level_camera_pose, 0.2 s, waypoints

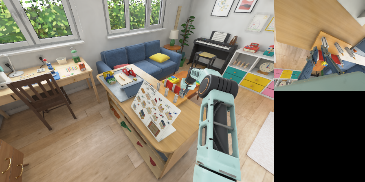R 396 619 719, 8 94 34, -98 1 22, 17. Base. Camera 811, 0 63 77, 100 0 0
R599655430508594534402501522017 B500500500

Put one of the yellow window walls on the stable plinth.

B507520488
